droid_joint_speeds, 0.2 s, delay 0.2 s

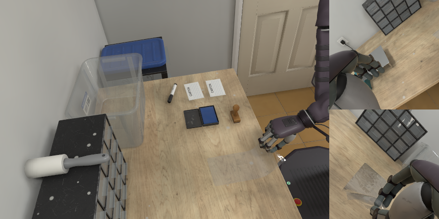R joints -37 48 6 128 -122 59 142, 510 146 73, 32 -7 -95, 95 9 31, 3, tips 21 34 140, 21 48 139, 4 56 140, -9 32 71, -22 32 63. L joints 14 -19 -14 109 -2 48 -35, 376 508 327, 0 0 -100, -100 0 0, 114, tips 15 24 137, 21 -109 141, 4 -109 141, -13 -110 136, -28 -111 118. Torso joints 578. Camera 840 697 897, 3 -71 -70, -99 8 -13

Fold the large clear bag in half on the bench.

[0.14, 0.11, 0.14, -0.78, 1.16, -0.25, -1.41, 1.00, 0.000, 0.000, 0.000, 0.000, 0.000, 0.000, 0.000, 0.000, 0.000, 0.000, 0.000, 0.000, 0.000, 0.000, 0.000, 0.00, 0.00, 0.00, 0.00, 0.00, 0.00, 0.00, 0.00, 0.000, 0.000, 0.000, 0.000, 0.000, 0.000, 0.000, 0.000, 0.000, 0.000, 0.000, 0.000, 0.000, 0.000, 0.000, 0.000]
